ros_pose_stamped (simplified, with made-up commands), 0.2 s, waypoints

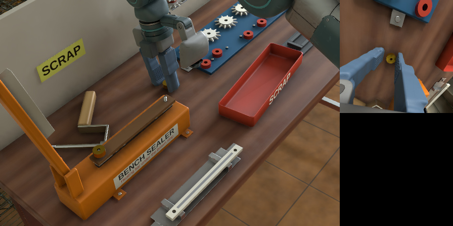R 685 163 15, -18 -8 -98, -89 -40 20, 31. Base. Camera -109 459 740, 68 -24 -69, -41 -91 -8
pose: {position: {x: 0.6854, y: 0.1633, z: 0.0148}, orientation: {x: 0.835, y: -0.540, z: -0.054, w: 0.084}}
gripper: {position: 0.0311}
base: {forward: 0.0000, left: 0.0000, turn_left: 0.000}

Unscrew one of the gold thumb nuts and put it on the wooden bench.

pose: {position: {x: 0.6864, y: 0.1634, z: 0.0201}, orientation: {x: 0.835, y: -0.541, z: -0.054, w: 0.083}}
gripper: {position: 0.0323}
base: {forward: -0.0001, left: 0.0000, turn_left: 0.000}
